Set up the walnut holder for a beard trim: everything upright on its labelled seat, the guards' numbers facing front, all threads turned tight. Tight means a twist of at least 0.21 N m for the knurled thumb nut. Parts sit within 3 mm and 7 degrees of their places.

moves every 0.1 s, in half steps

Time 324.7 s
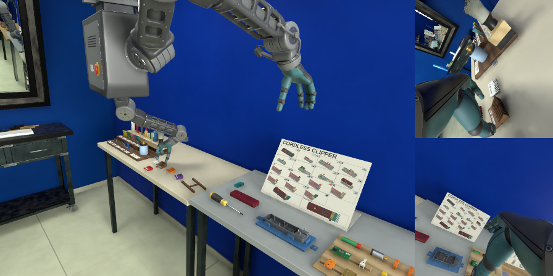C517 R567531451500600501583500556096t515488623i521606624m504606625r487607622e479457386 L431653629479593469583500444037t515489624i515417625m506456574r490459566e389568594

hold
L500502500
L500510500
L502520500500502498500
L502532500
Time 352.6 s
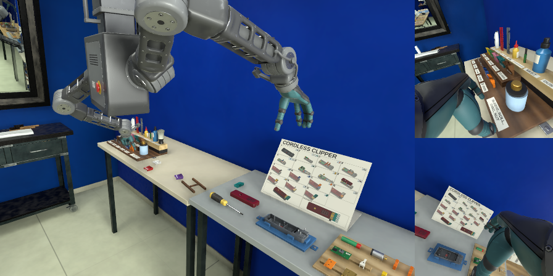C517 R567547449499600501584500555096t515488623i521606624m504606625r487607622e478472384 L378642652528592526567501426038t515490625i515417626m506456574r490460566e323555565

B506464455
B509454441
B513448433
B516447431
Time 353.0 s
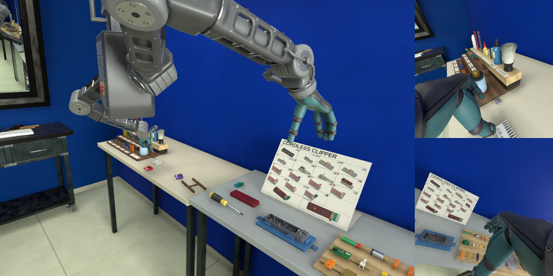C517 R570547413500600501591500541096t515488623i521606624m504606625r487607622e471472363 L415642643532592522555501417038t515490625i515417626m506456574r490460566e347555566

B518450435
B517458443
B514469456
B509482474
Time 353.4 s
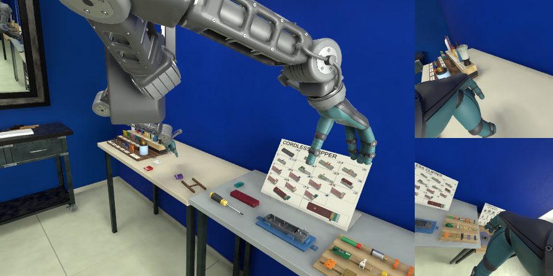C517 R569546376500600501597500525096t515488623i521606624m504606625r487607622e463472344 L455642628535592516541500409038t515490625i515417626m506456574r490460566e374556564

hold
hold
hold
hold
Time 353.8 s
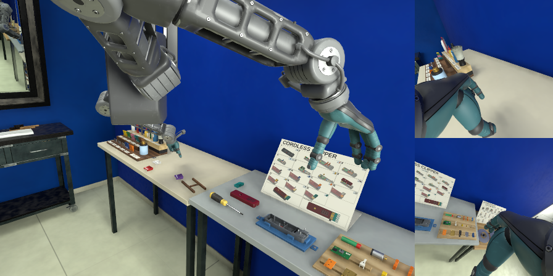C517 R569547374500600501597500524096t515488623i521606624m504606625r487607622e463472342 L458642627535592516539501408038t515490625i515417626m506456574r490460566e377555564

hold
hold
L503500493499500504500
L506500482496500511500
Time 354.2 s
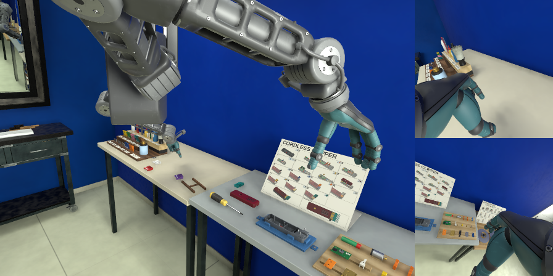C517 R569547373500600501597500524096t515488623i521606624m504606625r487607622e463472342 L458642627534593515539501408038t515490625i515417626m506456574r490460566e377556564

L511500469492500518500
L515502458487500525500
L518506451487502532500e529516530
L519506448487502534500e536520533
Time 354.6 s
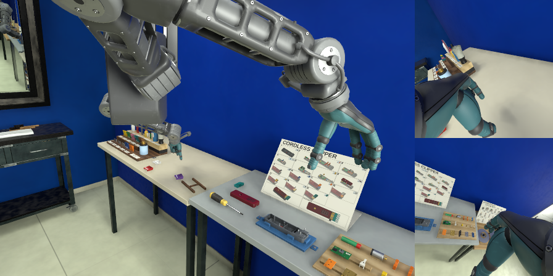C517 R569547373500600501597500524096t515488623i521606624m504606625r487607622e463472342 L460643618518598508538501408038t515490625i515417626m506456574r490460566e381558568

L517508447485500534500e541526528
L517510447485500534500
L519514447485502534500
L519516447485502534500
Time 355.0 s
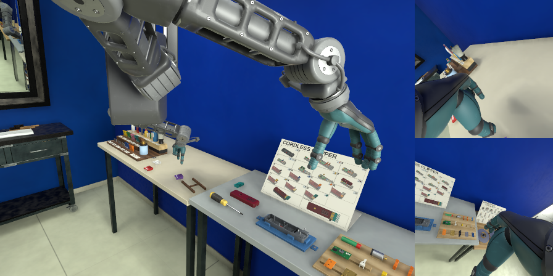C517 R569547373500600501597500524096t515488623i521606624m504606625r487607622e463472342 L463645607494600499538501407038t515490625i515417626m506456574r490460566e390564572

L517518447485500534500
L517520449485500532500
L515526456486500528500e555534500
L512530464489500523500
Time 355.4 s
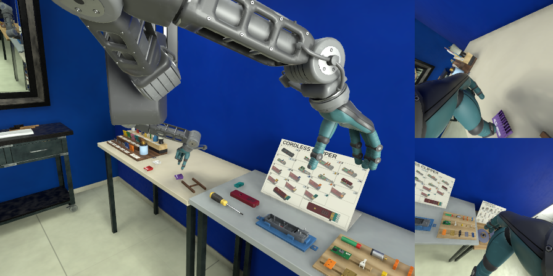C517 R569547373500600501597500524096t515488623i521606624m504606625r487607622e463472342 L465649596472595489537500407038t515490625i515417626m506456574r490460566e402573572

L507526478493500516500
L504520489
L499512496
hold
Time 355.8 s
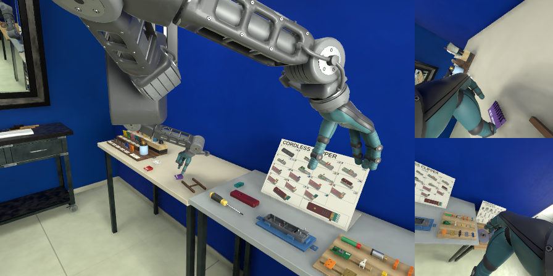C517 R569547373500600501597500524096t515488623i521606624m504606625r487607622e463472342 L466654593465593486537500407038t515490625i515417626m506456574r490460566e407576571

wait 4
L498500500
hold
hold
hold
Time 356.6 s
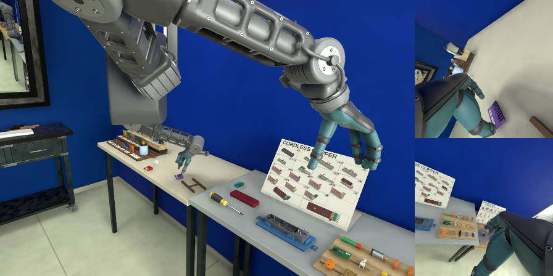C517 R569547373500600501597500524096t515488623i521606624m504606625r487607622e463472342 L466654593466593486537500407038t515490625i515417626m506456574r490460566e406576571

L500510500500502500500
L502520500
L502532498500504500500
L502538498
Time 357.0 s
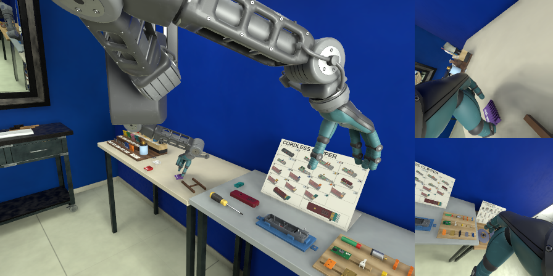C517 R569547373500600501597500524096t515488623i521606624m504606625r487607622e463472342 L466659592465593487535500406038t515490625i515417626m506456574r490460566e407576570

L500534498
L500524500
L500512500
hold
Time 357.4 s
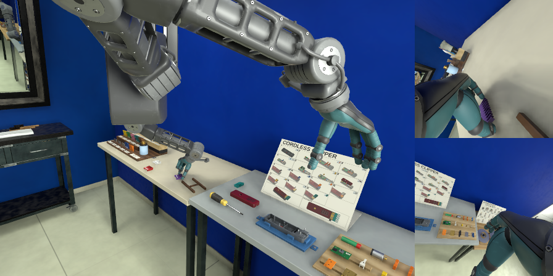C517 R569547373500600501597500524096t515488623i521606624m504606625r487607622e463472342 L466663593465593487535500406038t515490625i515417626m506456574r490460566e409578569

L500502498
Lt500499500
Lt500495500i499506500
Lt501499500i500502500
Lt501494500i501506500m500500499r500500499
Lt501489499i501510499m500500497r500500497
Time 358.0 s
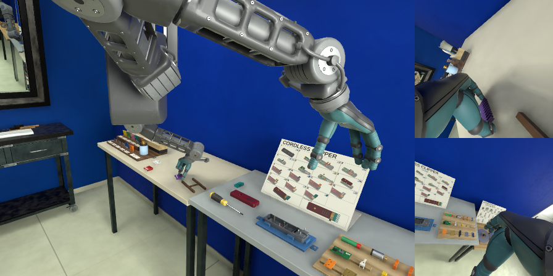C517 R569547373500600501597500524096t515488623i521606624m504606625r487607622e463472342 L466663592465593487535500406035t514488625i515420626m506456574r490460566e409578569

Lt501489499
Lt501489499i501510499m500500497r500500497
L500500500m500500497r500500497
Lt501489499i501510499m500500497r500500497
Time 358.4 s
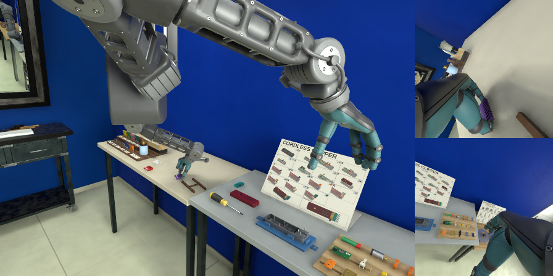C517 R569547373500600501597500524096t515488623i521606624m504606625r487607622e463472342 L466663592465593487535500406028t514483624i515425625m506456569r490459562e409578569

L500498500m500500497r500500497
L500492500
L500482502m500500497r500499497
L506464509501502494500
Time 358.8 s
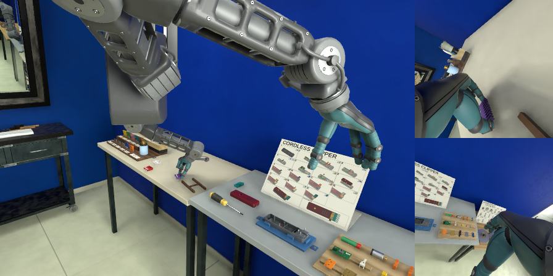C517 R569547373500600501597500524096t515488623i521606624m504606625r487607622e463472342 L466661592465593487535500406027t514483625i515424626m506456566r490459558e409577569

L514450515501502487500m500500497e478478521
L525440527503502479500m500499498r500499499
L535438537504502470500
L538438543504502464500
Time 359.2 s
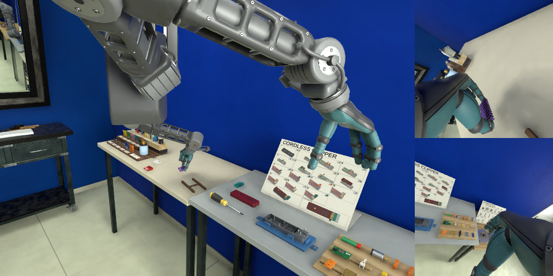C517 R569547373500600501597500524096t515488623i521606624m504606625r487607622e463472342 L471650598479597489533497406028t514483625i515424626m506455563r490458557e403572573

L539440546506502462500
L541440546505502460500
L543442546505504460500
L541442546506504462500e471476507
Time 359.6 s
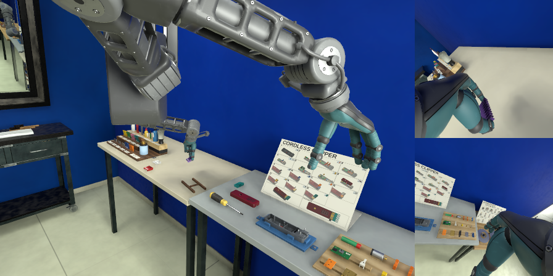C517 R569547373500600501597500524096t515488623i521606624m504606625r487607622e463472342 L481637607507600493530491405028t514483625i515424626m506455563r490458556e396567575

L541442546506502462500e474478504
L539442544506502462500e477484499
L536448541506502464500e482490494
L528462533504502472500
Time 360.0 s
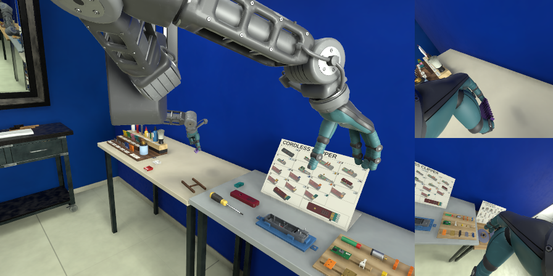C517 R569547373500600501597500524096t515488623i521606624m504606625r487607622e463473342 L490625616532595496525487404028t514483625i515424626m506455563r490458556e392564575

L519474520502502483500
L510488510502500491500
L503496503501500496500
hold
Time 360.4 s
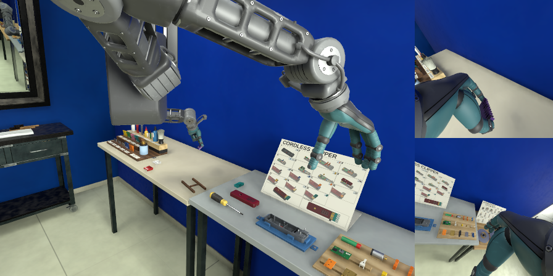C517 R569547373500600501597500524096t515488623i521606624m504606625r487607622e463472342 L493621619540591497523487404028t514483625i515424626m506455563r490458556e391563575

hold
B500501501
B497505507
B493512517
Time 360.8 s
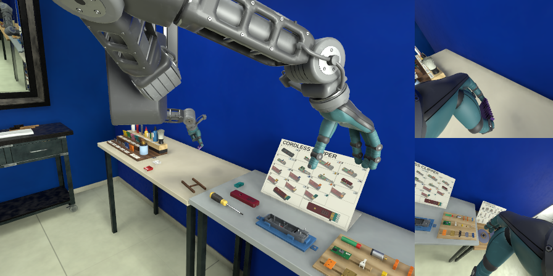C517 R569546375500600501597500525096t515488623i521606624m504606625r487607622e463472343 L492621620541591497524486404028t514483625i515424626m506455563r490458556e390563575

B488521530
B484530543
B480538554
B478546563
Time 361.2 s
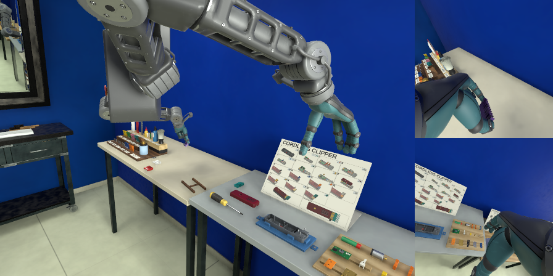C517 R570546399500600501593500535096t515488623i521606624m504606625r487607622e469472355 L466621634540591502535487407028t514483625i515424626m506455563r490458556e369563577

L498500500 B478553571
B479558576
B481562580
B484564581
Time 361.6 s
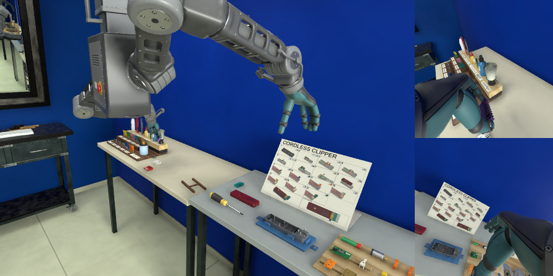C517 R567547448499600500584500555096t515488623i521606624m504606625r487607622e478472384 L415621655539591510554486417028t514483625i515424626m506455563r490458556e333563580

B488564580
B492561576
B496556570
B500550563
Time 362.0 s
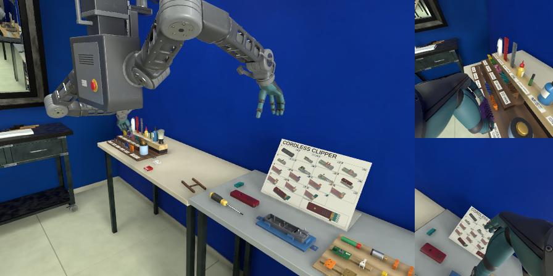C517 R557547501499600500570500572096t515488623i521606624m504606625r487607622e484472419 L362621670536591519571486430028t514483625i515424626m506455563r490458556e300563578

B502542554
B503533543
B503524531
B502514518
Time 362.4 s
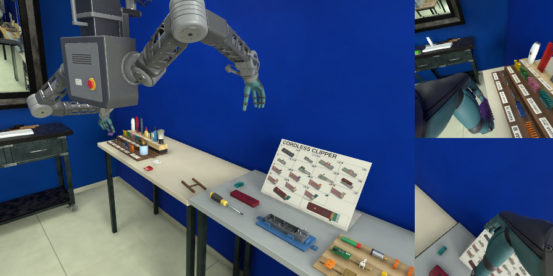C517 R548547533499600500560500580096t515488623i521606624m504606625r487607622e486472442 L333621675533591523579486440028t514483625i515424626m506455563r490458556e283563575

hold
hold
hold
hold
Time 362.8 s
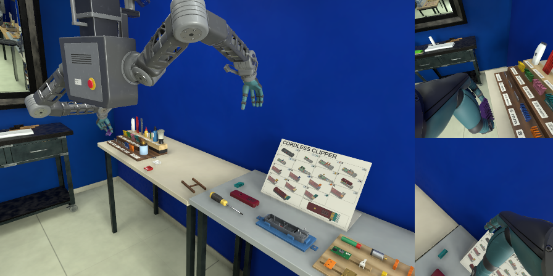C517 R547547536499600500559500581096t515488623i521606624m504606625r487607622e486472444 L331622675533591524580486441028t514483625i515424626m506455563r490458556e282563575

hold
hold
L502506508503500497500
L504512518508502492500
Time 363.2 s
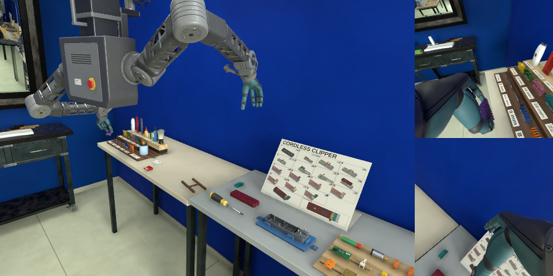C517 R547547536499600501559500581096t515488623i521606624m504606625r487607622e486472444 L331622676534591525580486441028t514483625i515424626m506455563r490458556e282564575

L505522532515502486500
L504530544522502481500
L506536554525502476500
L505536556527502475500e526526498
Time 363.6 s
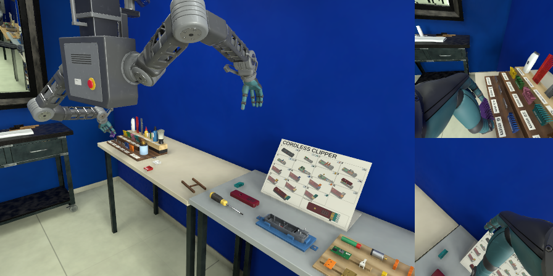C517 R547547536499600501559500581096t515488623i521606624m504606625r487607622e486472444 L333628686547580537576484437028t514483625i515424626m506455563r490458556e286568574

L505536558529502475500e531530503
L505538558529504475500e539534508
L507540560529504475500e548538514
L506540560529502475500e556540520
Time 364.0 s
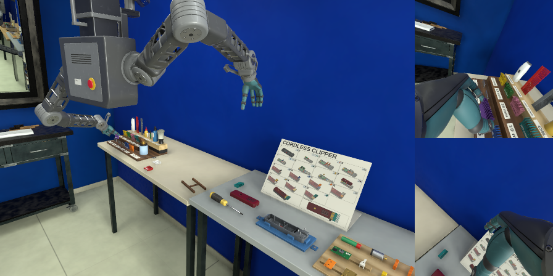C517 R547547536499600500559500581096t515488623i521606624m504606625r487607622e486472444 L335635699561562550572484432028t514483625i515424626m506455563r490458556e293574576

L506540560529502475500
L505540558527502475500
L503540551524502480500
L503540538519500483500
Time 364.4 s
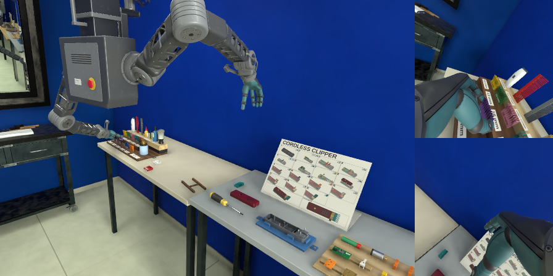C517 R547547536499600500559500581096t515488623i521606624m504606625r487607622e486472444 L336643710570541558568485428028t514483625i515424626m506455563r490458556e305581583

L501532522512500489500
L502522510
L498512502
hold
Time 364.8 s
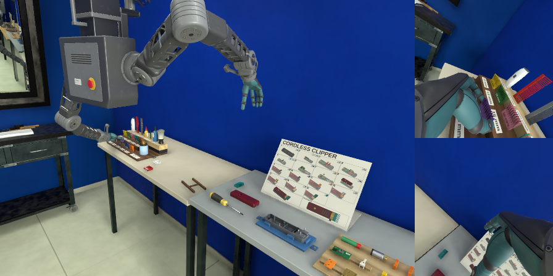C517 R547547536499600500559500581096t515488623i521606624m504606625r487607622e486472444 L337647712572537559567486427028t514483625i515424626m506455563r490458556e311584588

hold
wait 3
L502500500
hold
hold
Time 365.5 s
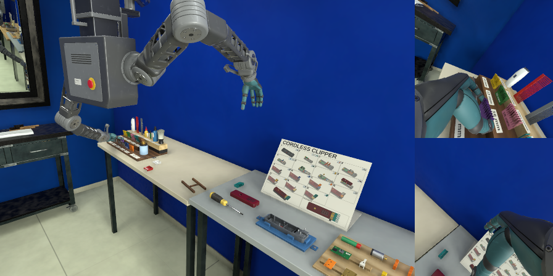C517 R547547536499600501559500581096t515488623i521606624m504606625r487607622e486472444 L337647712572537559567486427028t514483625i515424626m506455563r490458556e311584588

hold
L500502502
L501506504502500502500
L501508504
L502510502
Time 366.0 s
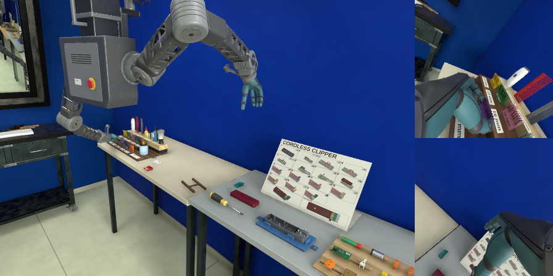C517 R547547536499600501559500581096t515488623i521606624m504606625r487607622e486472444 L337648713572537560567487427028t514483625i515424626m506455563r490458556e313584588

L500508502
L503506503
L505502503
L508502498
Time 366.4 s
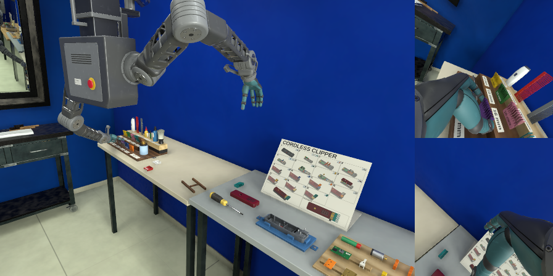C517 R547547536499600501559500581096t515488623i521606624m504606625r487607622e486472444 L338649713572537560567487427028t514483625i515424626m506455563r490458556e314584589

L507502496502500502500
L505506495505498505500
L503508497508498506500
L503510495510498510500
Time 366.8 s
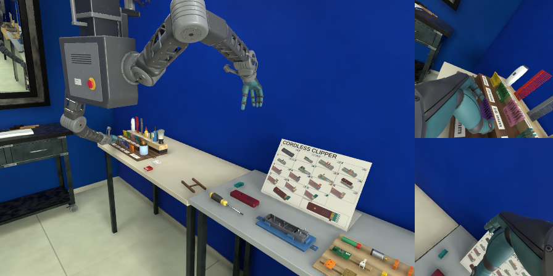C517 R547547536499600500559500581096t515488623i521606624m504606625r487607622e486472444 L338650712570537562568492427028t514483625i515424626m506455563r490458556e318586588

L501510496510498510500
L503512495510498510500
L502510498
L502512498503500503500
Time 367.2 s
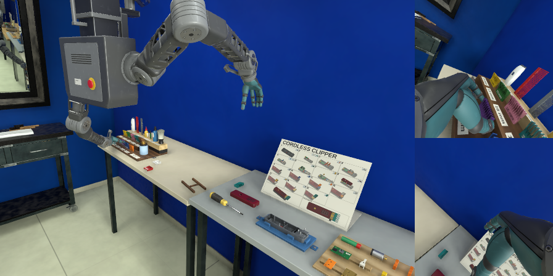C517 R547547536499600500559500581096t515488623i521606624m504606625r487607622e486472444 L339653712567537565569500428028t515483625i515425626m506455563r490458556e325588588

L498512500
L498512500
L500510500
L500506500
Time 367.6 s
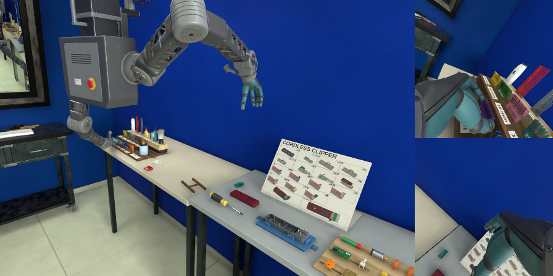C517 R547547536499600501559500581096t515488623i521606624m504606625r487607622e486472444 L339655712567537565569501428028t516483625i516425626m506455563r490458556e326588590

hold
L500500500
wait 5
L502500500t499494499i500506499
Lt500499500i500501500
Lt500502500i500498500
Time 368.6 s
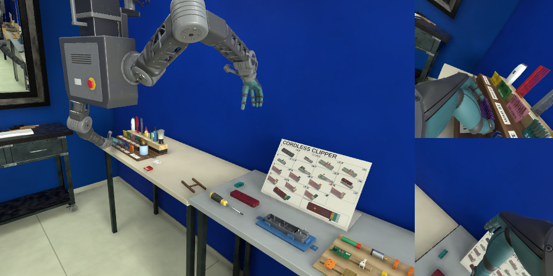C517 R547547536499600501559500581096t515488623i521606624m504606625r487607622e486472444 L339654712567537565569501428029t515484625i515424626m506455563r490458556e326588589

Lt500504500i500496500
Lt500507500i500493500m500501502r500501502
Lt500505500m500501506r500501505
Lt500502500i500497500m500502507r500501505
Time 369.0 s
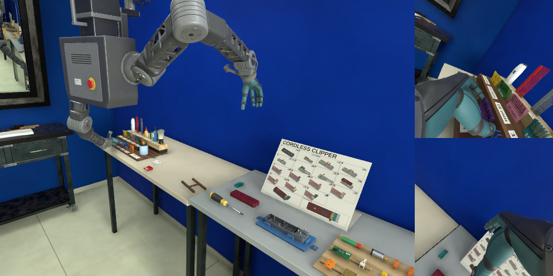C517 R547547536499600501559500581096t515488623i521606624m504606625r487607622e486472444 L339655712567537564569501428038t515489625i515417626m506457567r490459560e326588589

Lm500500506r500501506
Lm500500505r500501505
hold
L498498498m500500502
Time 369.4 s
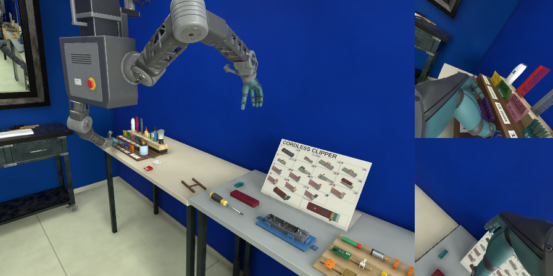C517 R547547536499600501559500581096t515488623i521606624m504606625r487607622e486472444 L339654712567537564569501428037t515489625i515417626m506457573r490460566e326588589

L494494493
L489488486
L483480479
L486472474495500505500
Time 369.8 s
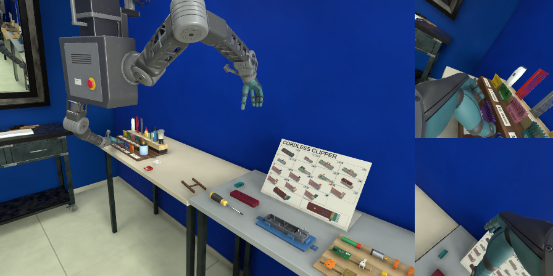C517 R547547536499600501559500581096t515488623i521606624m504606625r487607622e486472444 L336651709566538564569501428037t515489625i515417626m506457574r490460566e323588585

L495468470490500510500
L511470469483500516500
L525474466478500521500
L531478466477500524500
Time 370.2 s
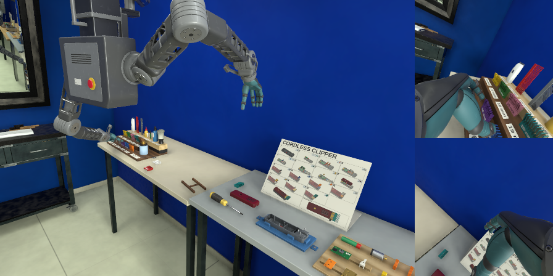C517 R547547536499600501559500581096t515488623i521606624m504606625r487607622e486472444 L338646702560554559570501428037t515489625i515417626m506457574r490460566e317587574

L533482466475500526500
L534484468475500526500
L536486467475502526500e485494489
L536488467473502525500
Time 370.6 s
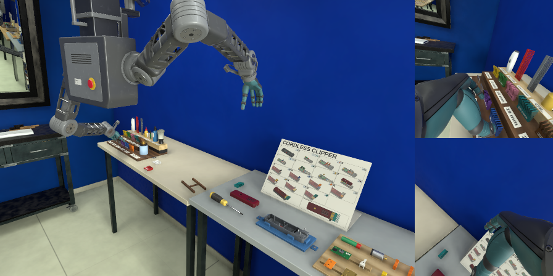C517 R547547536499600501559500581096t515488623i521606624m504606625r487607622e486472444 L345643694548574547569501428037t515489625i515417626m506457574r490460566e315586569

L534490468473500525500
L534492470475500526500
L534494470475500526500
L529494475478500521500e507504515
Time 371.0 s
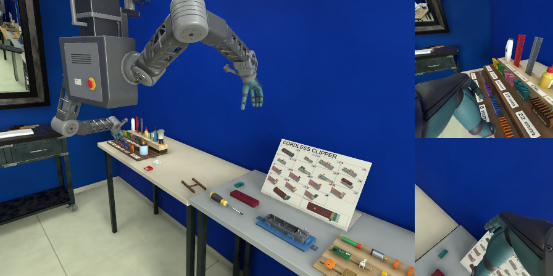C517 R547547536499600500559500581096t515488623i521606624m504606625r487607622e486472444 L351642687533589533570501428037t515489625i515417626m506457574r490460566e317586569

L520496481485500514500e496500517
L509498488490502509500e491498514
L503500495e495498507
Le499500504
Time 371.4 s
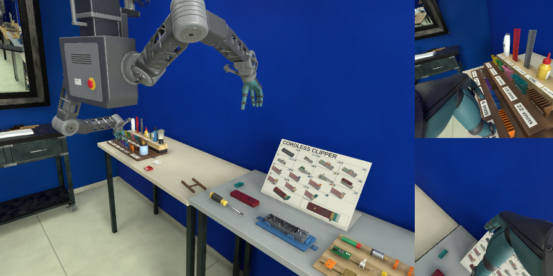C517 R547547536499600501559500581096t515488623i521606624m504606625r487607622e486472444 L353642685528592527569500428037t515489625i515417626m506457574r490460566e316586572

L500500500500500500500
L500500500
hold
B499498500
B498489500
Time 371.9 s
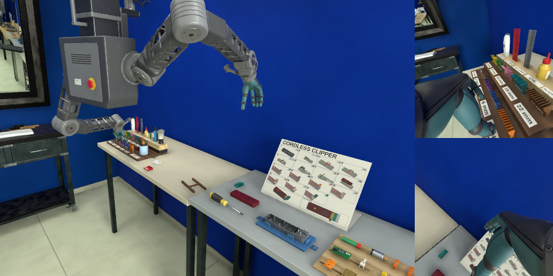C517 R547547536499600501559500581096t515488623i521606624m504606625r487607622e486472444 L353642685528592527569500428037t515489625i515417626m506457574r490460566e316586572

B496476500
B493462500
B491451501
B490443501
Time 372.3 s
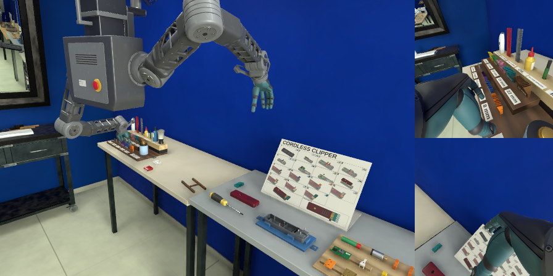C517 R559547524499600500559500581096t515488623i521606624m504606625r487607622e496472434 L364642673528592527569500428037t515489625i515417626m506457574r490460566e326586562

B488438501
B488435500
B489436500
B489441500
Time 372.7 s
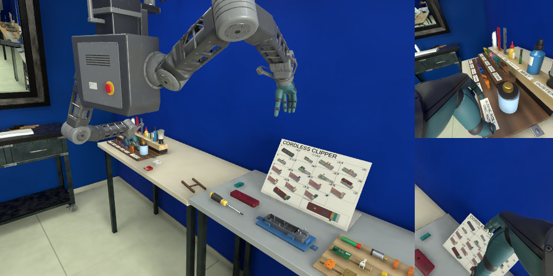C517 R578546504500600501559500581096t515488623i521606624m504606625r487607622e515472415 L384642653528592527569500428037t515489625i515417626m506457574r490460566e344586542

B490448501
B492457501
B494469500
B497483500
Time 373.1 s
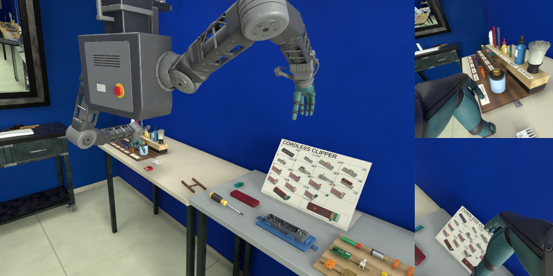C517 R590546492499600500558500581096t515488623i521606624m504606625r487607622e528472401 L395642640528592527569500428037t515489625i515417626m506457574r490460566e357586528

hold
hold
hold
hold
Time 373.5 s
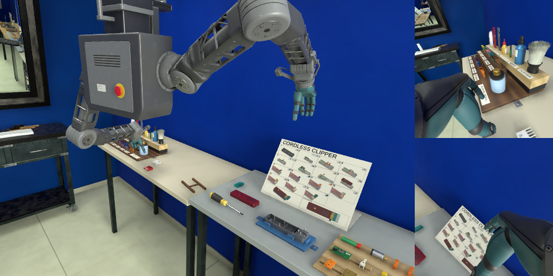C517 R589547492499600501558500581096t515488623i521606624m504606625r487607622e529472400 L395642641528592527569500428037t515489625i515417626m506457574r490460566e358586528

hold
hold
L505500495497500503500
L512500489492500508500
L523500483485500516500
